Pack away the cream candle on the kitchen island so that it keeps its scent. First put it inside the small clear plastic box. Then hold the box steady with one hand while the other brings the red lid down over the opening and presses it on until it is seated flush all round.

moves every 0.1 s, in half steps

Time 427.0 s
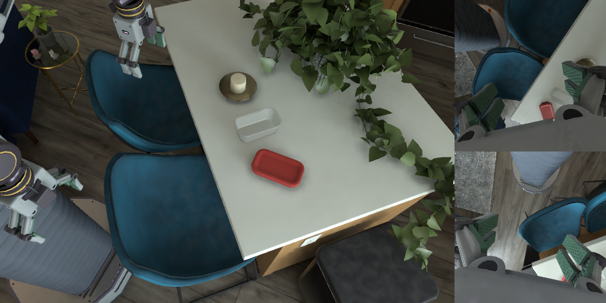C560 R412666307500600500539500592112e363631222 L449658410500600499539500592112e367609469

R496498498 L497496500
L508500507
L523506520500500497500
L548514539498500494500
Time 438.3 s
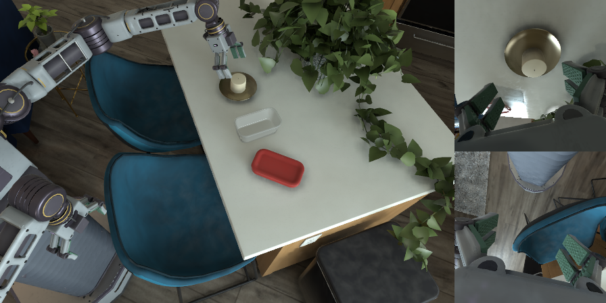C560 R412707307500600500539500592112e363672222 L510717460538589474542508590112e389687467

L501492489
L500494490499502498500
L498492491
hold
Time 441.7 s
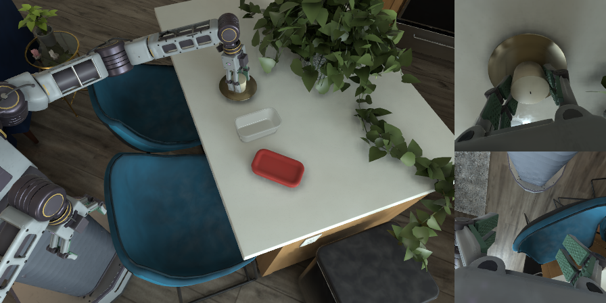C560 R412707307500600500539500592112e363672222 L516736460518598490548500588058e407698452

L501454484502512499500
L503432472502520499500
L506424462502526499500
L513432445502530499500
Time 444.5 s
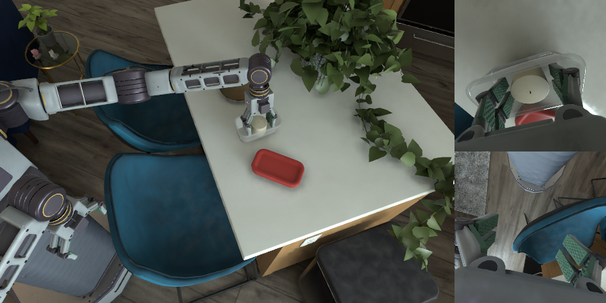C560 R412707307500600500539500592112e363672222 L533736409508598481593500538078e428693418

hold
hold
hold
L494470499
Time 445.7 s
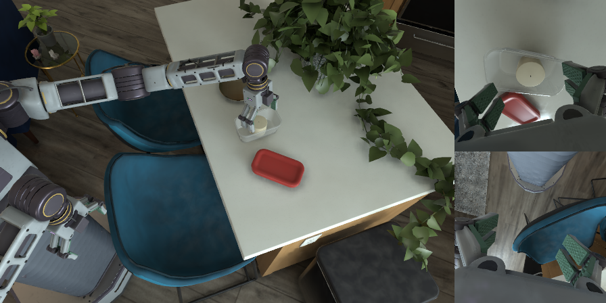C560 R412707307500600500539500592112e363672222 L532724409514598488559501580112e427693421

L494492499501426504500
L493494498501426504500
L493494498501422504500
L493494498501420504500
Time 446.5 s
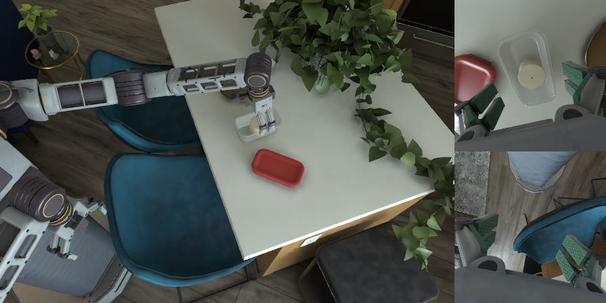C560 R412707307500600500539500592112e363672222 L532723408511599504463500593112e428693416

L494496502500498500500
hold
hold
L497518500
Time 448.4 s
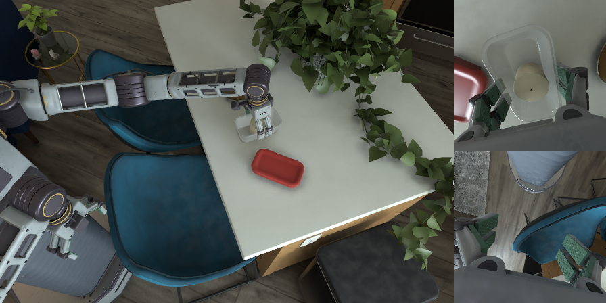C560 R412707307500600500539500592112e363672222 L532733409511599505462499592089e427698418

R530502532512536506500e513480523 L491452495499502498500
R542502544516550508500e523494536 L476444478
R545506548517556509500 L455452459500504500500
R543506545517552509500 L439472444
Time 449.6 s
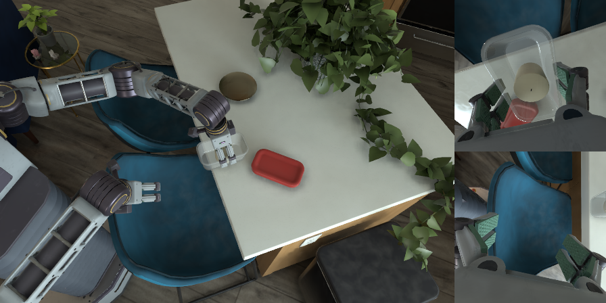C560 R442714337502592539600497500112e374678240 L501727377513599504467500594089e419703434

R551524549529554485500 L496538498500500503500e497510500
R551526549531552478500 L497522500
R549528543530550477500 L496506498
R545528541530546477500
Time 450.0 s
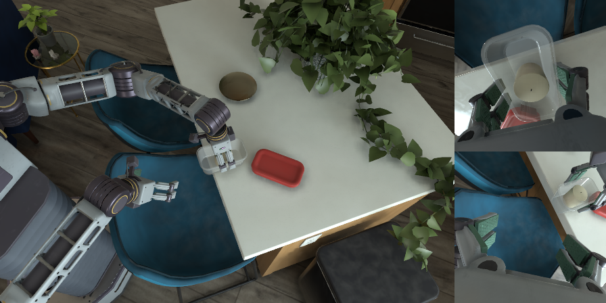C560 R453720348531580551591490461112e374684239 L501733377511599504467500594089e418704435

R540526538528542478500
R537526535525540480500 L497498500
R533524533524536482500
R529524531521534481500
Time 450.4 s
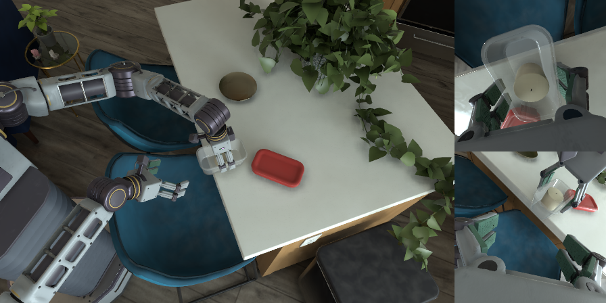C560 R462727356556565552574489434112e375689241 L501733377511599504467500594089e418704435

R529522528519532482500
R529522528521532484500
R531522527521534484500e507550545
R529522528521536481500e509536554
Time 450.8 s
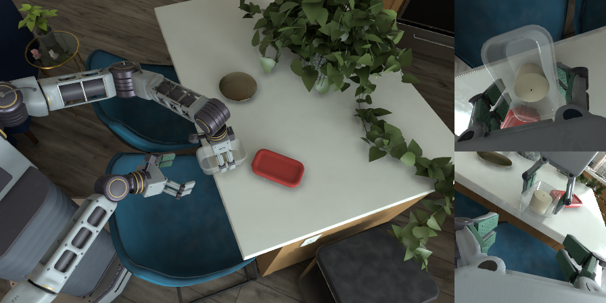C560 R469732362574551544555492417112e376699249 L501733377511599504467500594089e418704435

R525518526518532484500e510522555
R515512519514522489500e509500541
R509506511509514493500e511476530
R505502513507510492500e514444535
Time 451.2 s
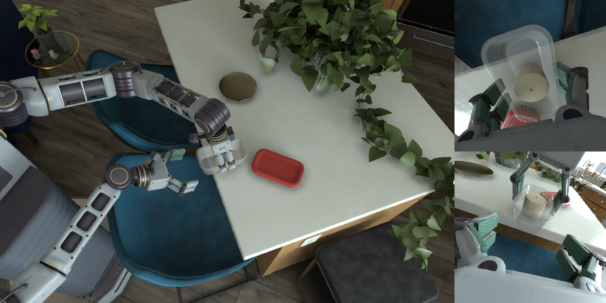C560 R473736366585540535539498408112e379699257 L501733377511599504467500594089e418704435

R504504515505510494500e516412546
R507500502505510496500e512412544
R505498494503506498500e503448523
hold
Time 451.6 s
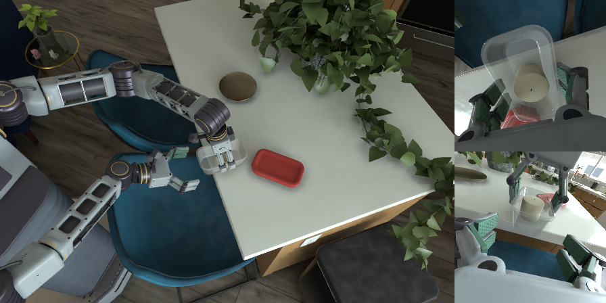C560 R475737368588535531533500406112e381683265 L501733377511599504467500594089e418704435

hold
hold
hold
hold
R497494500
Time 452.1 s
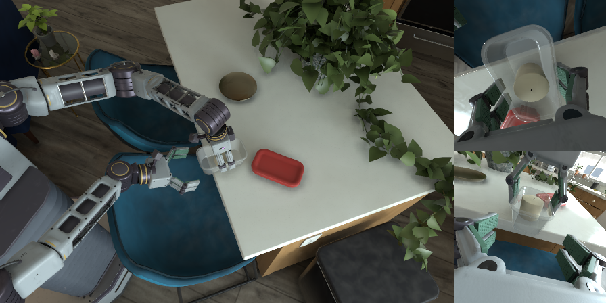C560 R475737368588536531533500406112e381683265 L501733377511599504467500594089e418704435

R496492501
hold
hold
R509512505e502510519
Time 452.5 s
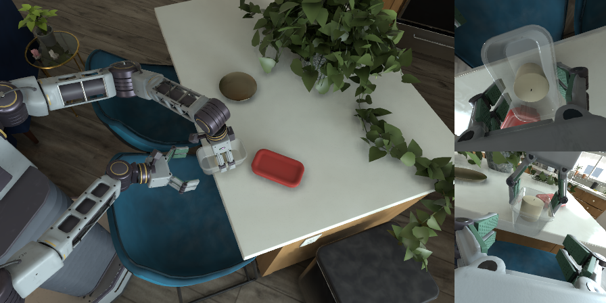C560 R475737368588536531533500406112e381683265 L501733377511599504467500594089e418704435

R523526513e503502543
R530532519500500497500e502492562
R533526520e500496561
R532512515e501508553
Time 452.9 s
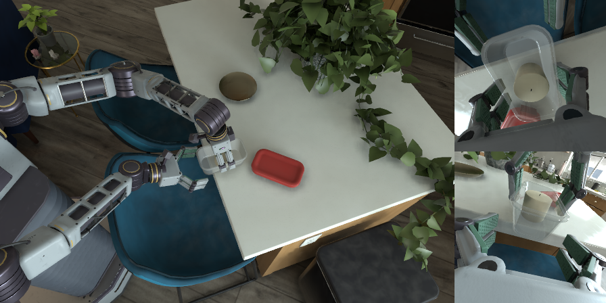C560 R483744372589535531533500406112e381682275 L501733377511599504467500594089e418704435

R527504509e500516536
R515498503e499512521
Re500504513
hold
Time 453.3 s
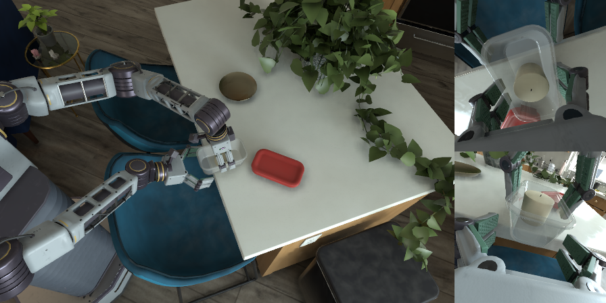C560 R486744373588535531533500406112e381683280 L501733377511599504467500594089e418704435

R496494498502500499460 L497500500500500500523
R496498498502500499460
R497498500500500500460
R497496500500500500464
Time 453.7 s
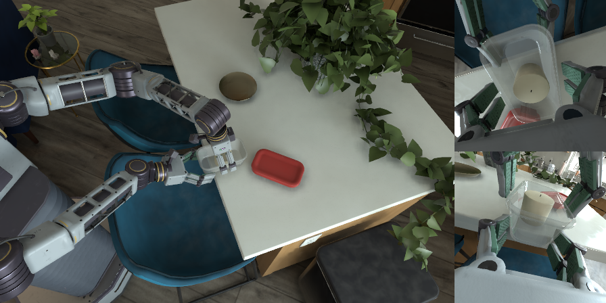C560 R486744373589534531533500406076e381684279 L501734377511599504467500594112e418704435

hold
hold
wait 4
R498496497 L499496498
hold
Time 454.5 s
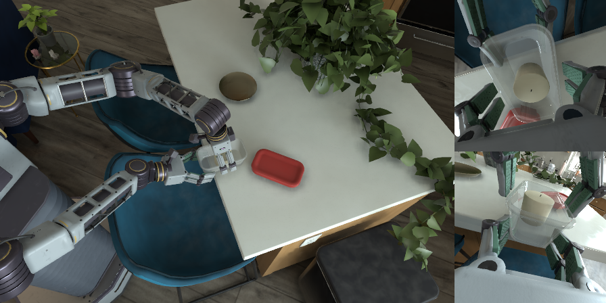C560 R486744373588535531533500406076e381683279 L501733377511599504467500594112e418704435

hold
R496494498
hold
L497492500
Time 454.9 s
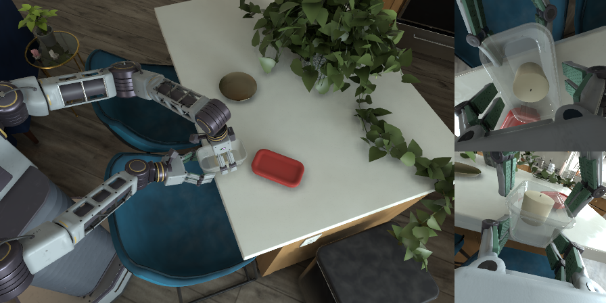C560 R486744373588535531533500406076e381683279 L501733377511599504467500594112e418704435

L497470500
L503450498499504498500
L538454493499522493500
L575470489500540487500
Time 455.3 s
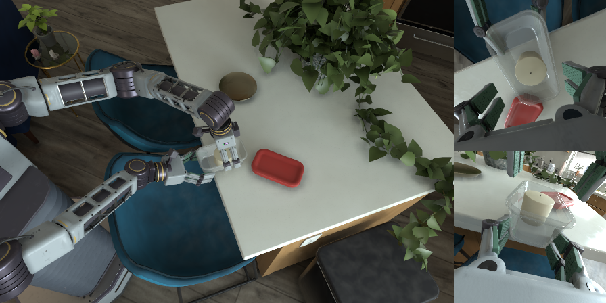C560 R485744373588535531533500406076e381683279 L507725376515599502478501597112e421702432

L597488485501550484500e529472452
L606496486500554480500
L601498487500552480500
L589498487499548483500
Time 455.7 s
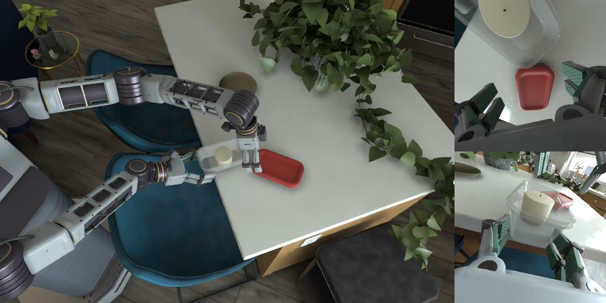C560 R486744373588535531533500406076e381683279 L530726373525597494516502599112e426696421

L580496488499542483500
L564496491499534483500
L547496492500526487500
L522496496
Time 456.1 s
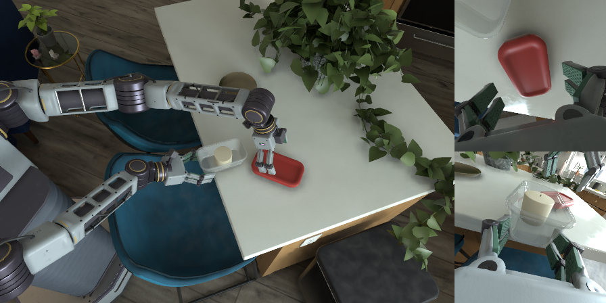C560 R486744373588535531533500406076e381683279 L543726372530594486539501592112e430692410

L503496498
L497496500500500497500
hold
hold
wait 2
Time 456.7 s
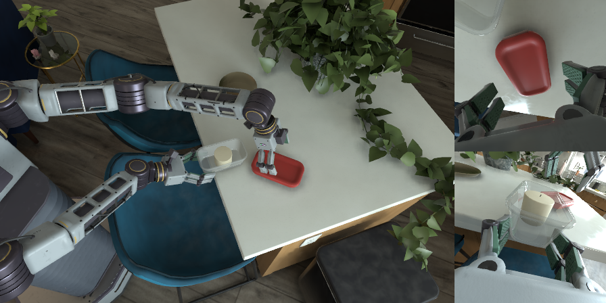C560 R486744373588535531533500406076e381683279 L543726371531594487539500592112e430692409

hold
L493494501
hold
hold
L496500498
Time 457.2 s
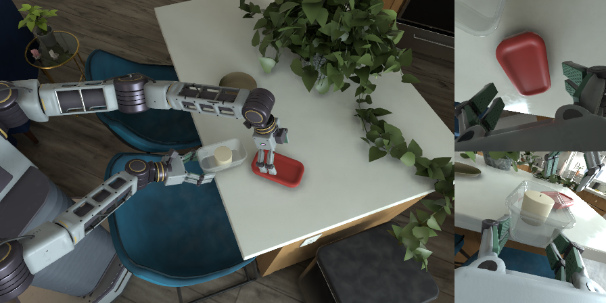C560 R486744373588535531533500406076e381683279 L543726372531594487539500592112e430692409

L502518493
L511536489501500502500
L515548486
L513548487
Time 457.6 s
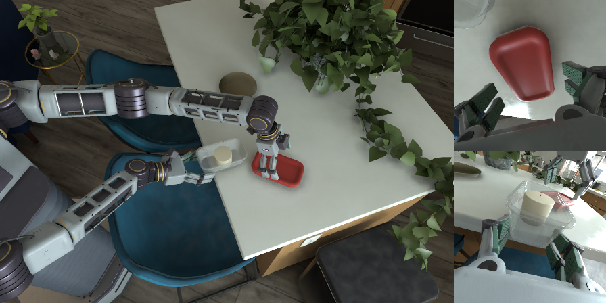C560 R486744373588535531533500406076e381683279 L546734370530594487539500592112e431693403

L507542492
L502532496
L497516500
hold
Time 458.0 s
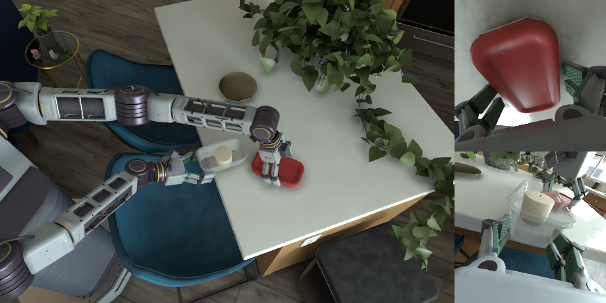C560 R486744373588535531533500406076e381683279 L548742369530594487539500592112e431694399

L492496499
L492496499500500500460
L493496498500500500460
L493494498500500500460
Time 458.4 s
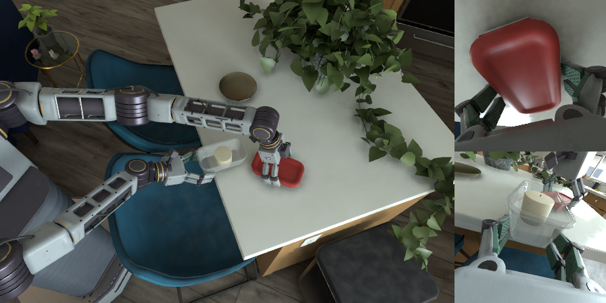C560 R486744373588535531533500406076e381683279 L548742369530594487539500592104e431694399

L493496501500500500460
L493496501500500500490
L493496501500500500490
L493496501500500500490
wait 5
L492496499
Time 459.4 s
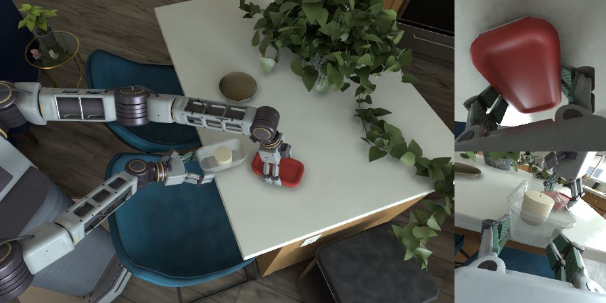C560 R486744373588535531533500406076e381683279 L548742369530594487540500592097e431694399

L490496500
hold
L490496500
hold
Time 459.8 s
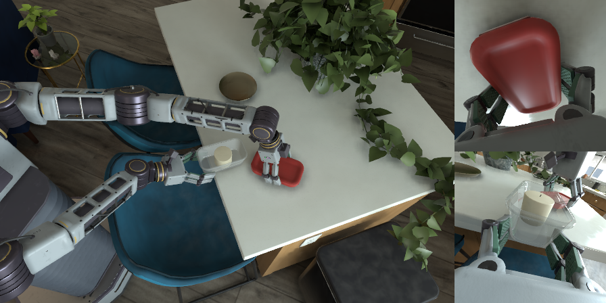C560 R486744373588535531533500406076e381683279 L548742369530594487539500592097e431694400

hold
L493472498
L493446498502500499500
L492416499500500497500
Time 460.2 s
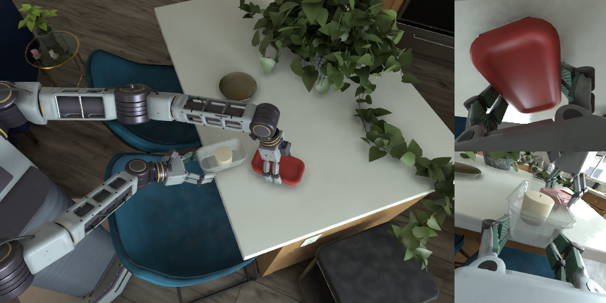C560 R486744373588535531533500406076e381683279 L548737369530594487539500592097e431692400

L487404500499498496500
L476428501499492498500e498480520
L465464504499488498500
L462484507499486498500
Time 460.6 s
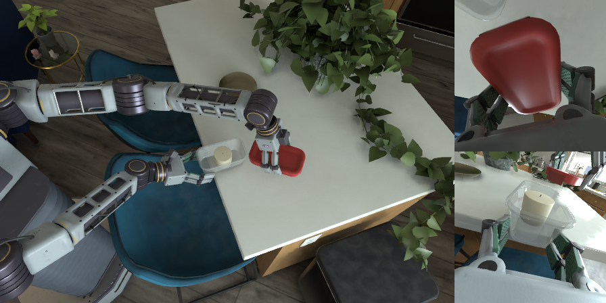C560 R486744373588535531533500406076e381683279 L544722369533594489534499594097e431690407

L462486507497486500500
L458486505498484501500
L448490505499480498500
L438496508499476498500
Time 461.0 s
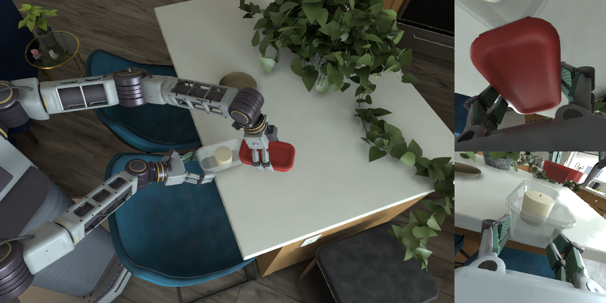C560 R486744373588535531533500406076e381683279 L537720371535593491524500597097e427695419

L433500512497472500500
L430500511497470500500
L419502513497466500500
L409500513497462500500e469510555
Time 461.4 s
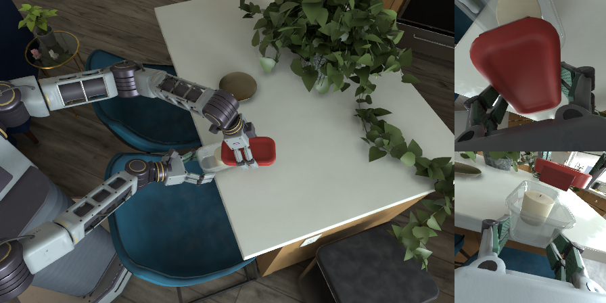C560 R486744373588535531533500406076e381683279 L520720374539592499499502600097e421699432

L404500514497460500500e469504552
L405500515497460500500e470502546
L425506511497468500500
L454512506498480501500
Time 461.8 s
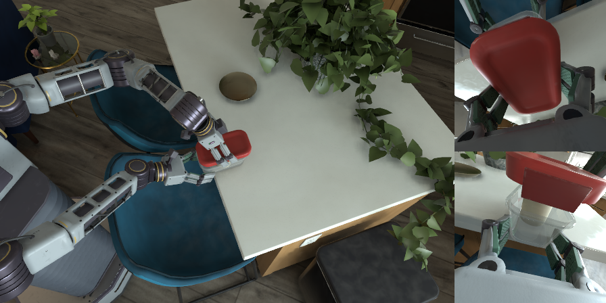C560 R486744373588535531533500406076e381683279 L502720377541591508472505596097e414699443

L478514502500490503500
hold
hold
hold
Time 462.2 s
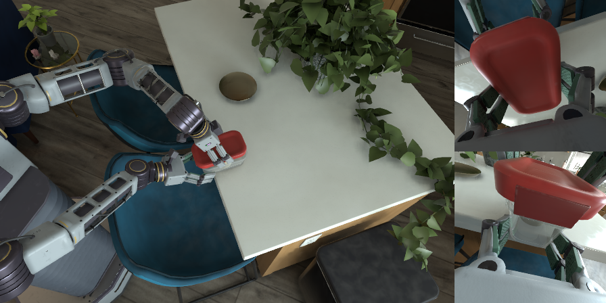C560 R486744373588535531533500406076e381684279 L499723377539592509468504594097e413700444

hold
L497496500
hold
L502498499
hold
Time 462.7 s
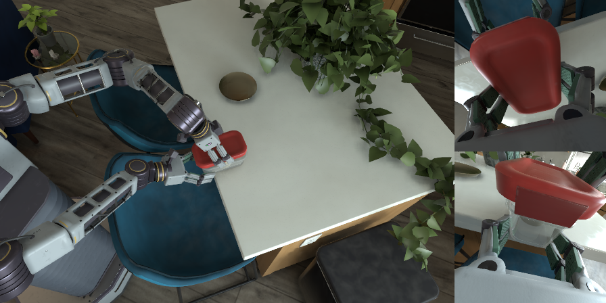C560 R486744373588535531533500406076e381683279 L500723377539592509468504594097e413700444

L499496498
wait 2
L500500500500500497500
L501506502
L500514503500500497500
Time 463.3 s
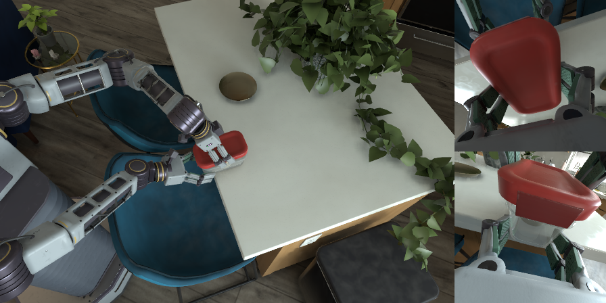C560 R486744373588535531533500406076e381683279 L500724377540591509468505595097e413700444

L500516500
L504510495
L507502492
L505502494500500503500
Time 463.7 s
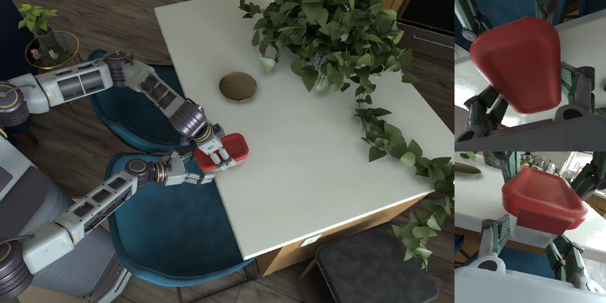C560 R486744373588535531533500406076e381683279 L502727377540591509468505595097e413701444

L502504499498500507500
L500506500499500508500
L497506500502500509500
L496506501503498508500
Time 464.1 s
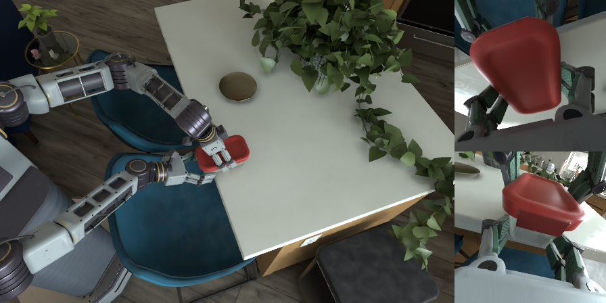C560 R486744373589535531533500406076e381684279 L502729377534594509468502595097e415702441

R494496499 L493504501502498506500
hold
L496498501
hold
hold
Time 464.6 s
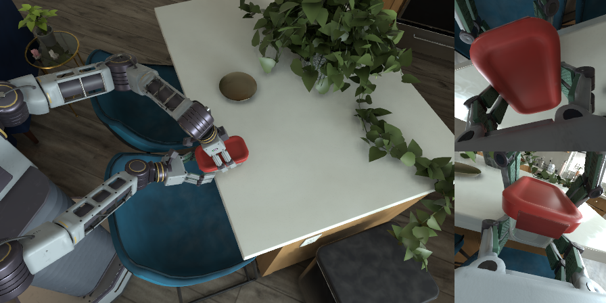C560 R486744373588534531533500406076e381684279 L502730377531594510467501594097e415702441

L497504500
L497510500
L497514500
L497516500
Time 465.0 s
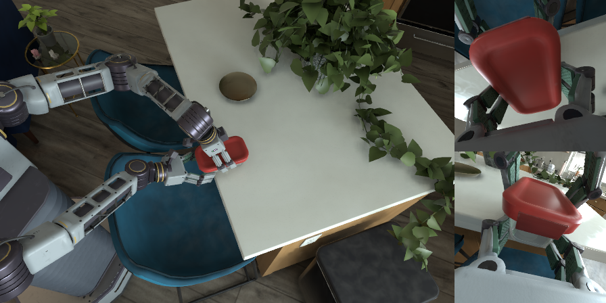C560 R486744373589534531533500406076e381684279 L502731377532594510467501594097e415702441

hold
L496512501501500502500
hold
hold
R497494500500500500536 L497504500501500502500
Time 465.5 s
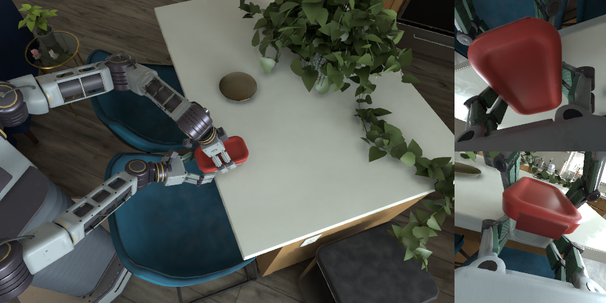C560 R486744373589534531533500406076e381684279 L502731377533594510467501594097e415703441

L497498500500500500500
hold
R493498498
R477494490498500501500
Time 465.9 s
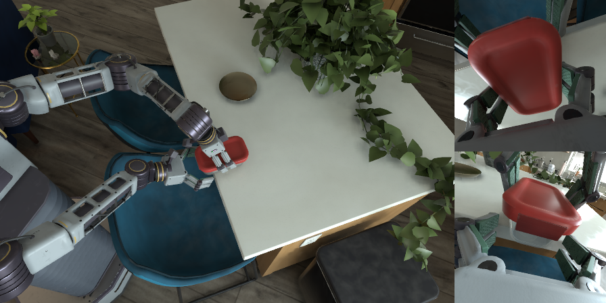C560 R485744373589534531533500406112e381684279 L502731377533594510467501594097e415703441

R458488485496500505500 L501498502
R437478478497500510500e499452466 L516498508
R426468474497500512500 L535498516500498500500
R430454476496500511500 L554498527
